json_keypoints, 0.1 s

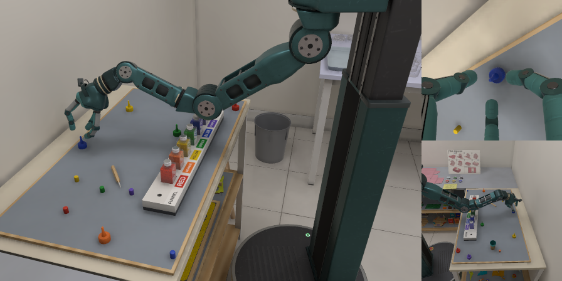R 754 -65 77, 42 8 -91, -89 -19 -42, 44, tips 0 -31 152, 26 15 152, -26 15 153. Base. Camera 350 1000 706, 0 -84 -54, -100 1 -1
{"arm": {"points": [704.1, -75.4, 185.4, 782.5, -59.3, 90.4, 725.7, -71.5, 63.2], "thumb": [0.0, -30.6, 152.4], "index": [26.1, 15.1, 152.5], "middle": [-26.3, 15.2, 152.6]}, "base": [0.0, 0.0, 0.000]}

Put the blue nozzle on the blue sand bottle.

{"arm": {"points": [712.2, -70.5, 166.3, 790.7, -54.4, 71.4, 733.7, -66.6, 44.0], "thumb": [0.0, -31.0, 153.0], "index": [26.1, 15.7, 152.5], "middle": [-26.5, 15.5, 152.7]}, "base": [-0.2, 0.0, 0.000]}
